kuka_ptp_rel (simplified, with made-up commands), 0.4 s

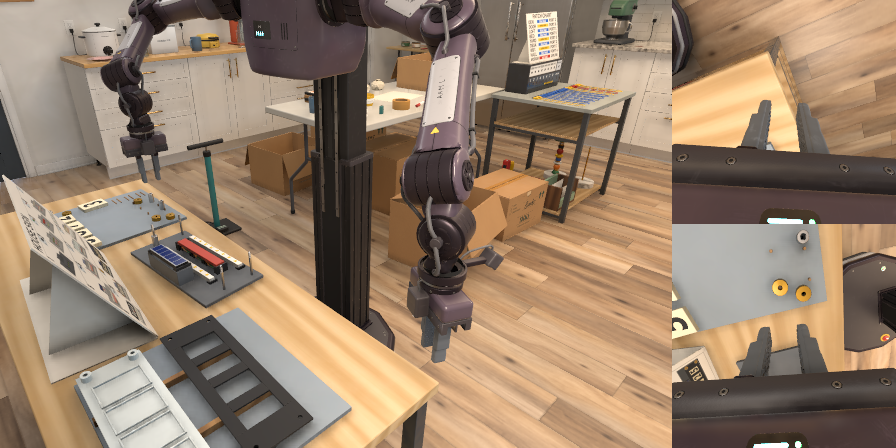R joints 61 75 -93 113 -63 -19 47, 343 -326 153, 0 0 -100, -97 23 0, 26. L joints 67 69 -107 52 -53 16 47, 399 623 117, 0 0 -100, 54 84 0, 26. Torso joints 852. Base. Camera 913 873 618, -67 -59 -46, -66 76 -1

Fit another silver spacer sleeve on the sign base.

R: PTP_REL {A1 -8.51, A2 7.02, A3 -3.99, A4 -5.64, A5 15.37, A6 2.03, A7 -7.99}
L: PTP_REL {A1 -0.03, A2 -0.28, A3 -0.05, A4 -0.36, A5 -0.05, A6 0.12, A7 -0.03}
